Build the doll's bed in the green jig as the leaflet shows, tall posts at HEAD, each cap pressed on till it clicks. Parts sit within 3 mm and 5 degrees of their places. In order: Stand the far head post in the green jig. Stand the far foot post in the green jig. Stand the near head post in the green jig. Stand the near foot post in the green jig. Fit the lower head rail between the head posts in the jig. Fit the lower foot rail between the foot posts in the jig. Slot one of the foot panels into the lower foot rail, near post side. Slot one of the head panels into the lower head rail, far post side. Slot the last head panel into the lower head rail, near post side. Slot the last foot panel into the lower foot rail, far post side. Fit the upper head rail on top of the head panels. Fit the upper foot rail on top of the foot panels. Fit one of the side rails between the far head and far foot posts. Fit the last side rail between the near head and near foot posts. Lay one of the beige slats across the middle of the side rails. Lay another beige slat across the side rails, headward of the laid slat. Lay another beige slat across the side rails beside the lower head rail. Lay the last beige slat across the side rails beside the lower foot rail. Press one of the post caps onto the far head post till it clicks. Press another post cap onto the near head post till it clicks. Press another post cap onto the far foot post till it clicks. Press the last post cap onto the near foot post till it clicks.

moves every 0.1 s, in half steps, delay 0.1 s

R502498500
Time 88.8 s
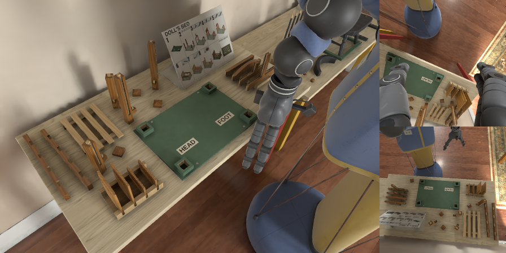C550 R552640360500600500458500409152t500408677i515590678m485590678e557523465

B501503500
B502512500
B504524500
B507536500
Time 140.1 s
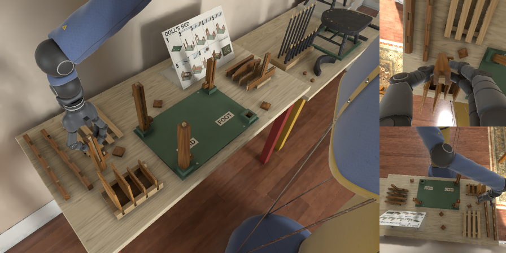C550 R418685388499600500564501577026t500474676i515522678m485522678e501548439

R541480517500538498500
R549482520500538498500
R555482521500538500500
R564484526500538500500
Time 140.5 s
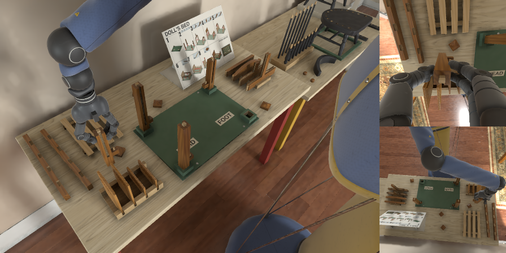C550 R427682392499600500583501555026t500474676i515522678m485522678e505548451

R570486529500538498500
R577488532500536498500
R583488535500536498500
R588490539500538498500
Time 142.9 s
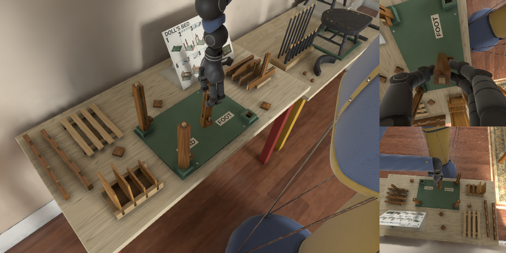C550 R523676437500600500541500409026t500474676i515522678m485522678e571550523

R557498523500538498500
R555498521502538500500
R555498521502536500500
R557498521500536498500
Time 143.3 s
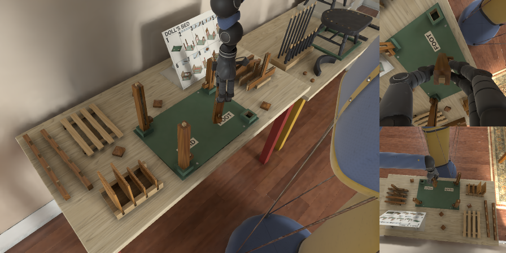C550 R534677442500600500517500401026t500474676i515522678m485522678e584551529

R557498523500538498500
R557498521500538500500
R555500521500538500500
R555500521500536500500e573494517
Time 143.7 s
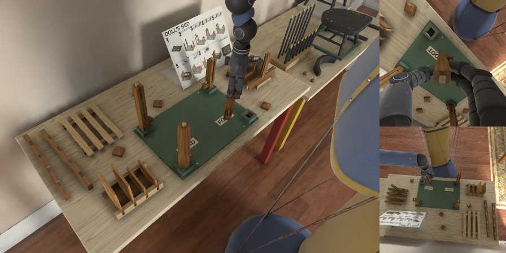C550 R548677448500600499485499401026t500474676i515522678m485522678e598552534

R555498521502536500500
R555498519502538500500
R555498521500538500500
R555498521500536498500
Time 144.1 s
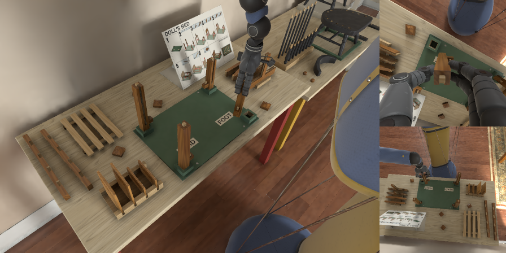C550 R560677454500600500457500410026t500474676i515522678m485522678e612551537

R553500519500536498500
R544504514500532500500
R534504512500524500500
R525506507500518500500
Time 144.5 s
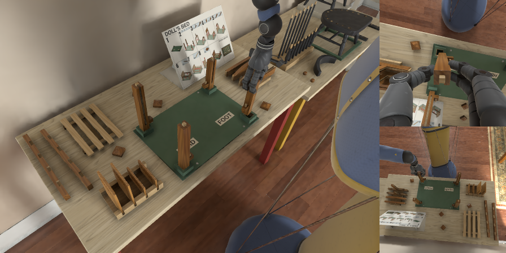C550 R570678458500600499436500423026t500474676i515522678m485522678e628551539

R517508504500516500500
R510508501502512500500
R506506499502506500500
R504504499500504500500
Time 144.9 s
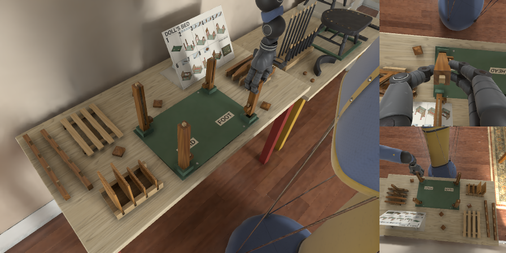C550 R573681460500600500428500430026t500474676i515522678m485522678e633552539

R502502498
hold
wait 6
R501498496
R499502494
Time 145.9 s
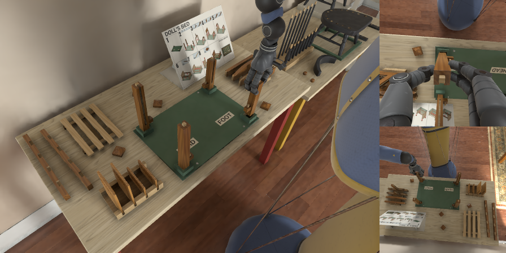C550 R573682460500600499427500431026t500474676i515522678m485522678e634553539

R499506494
R499506494
R499506494
R499506496
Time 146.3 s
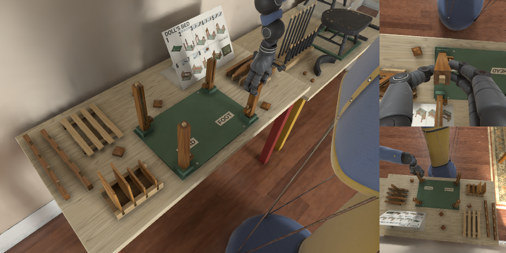C550 R573683459501600499427500431026t500474676i515522678m485522678e633554538

R499506496
R501506496
R502508498
R502508498
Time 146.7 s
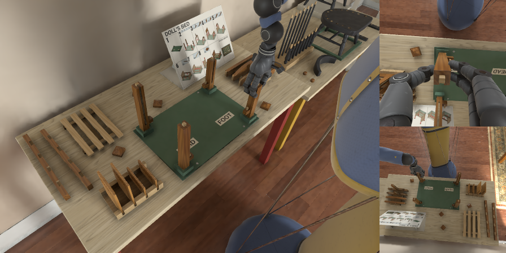C550 R573685459501600499427500431026t500474676i515522678m485522678e632555538

R502506498
R499506496
R499508496
R502508498
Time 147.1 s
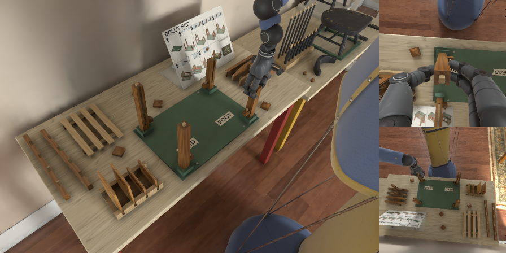C550 R573688459500600499427500431026t500474676i515522678m485522678e632556538

R502506498
R502506498
R502496498
hold
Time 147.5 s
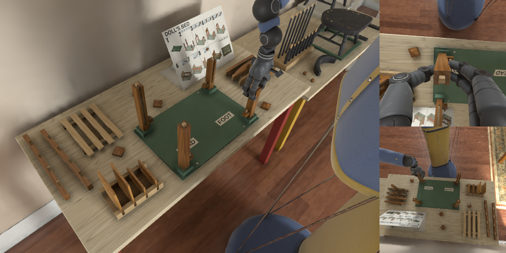C550 R573690459500600499427500431026t500474676i515522678m485522678e631557538

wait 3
Rt500523491i500482494
Rt500522492i500483495
R499498496t500511497i500492498m500492498
Rt500499500i500499500m500500501
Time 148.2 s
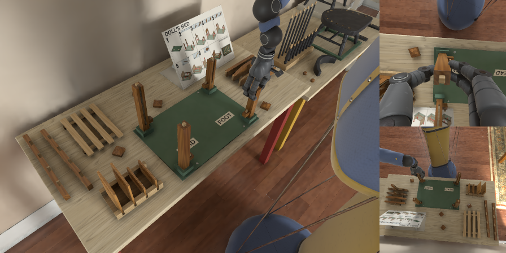C550 R573689459500600499427500431026t500474676i515522678m485522678e632557538

Rt500498500i500501500m500502500
Rt500498500i500503500m500503500
Rt500497499i500504499m500504499
Rt500495500i500508500m500506500
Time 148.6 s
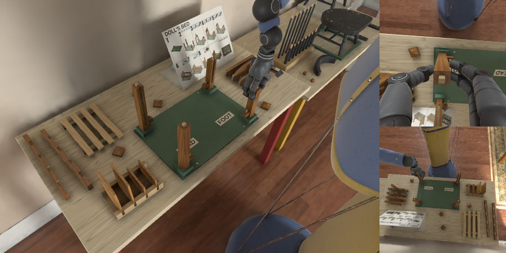C550 R573689459500600499427500431031t500471677i515524679m485525678e632557538

Ri500506500m500505500
Rt500498500
R501482496t500501500
R502460498
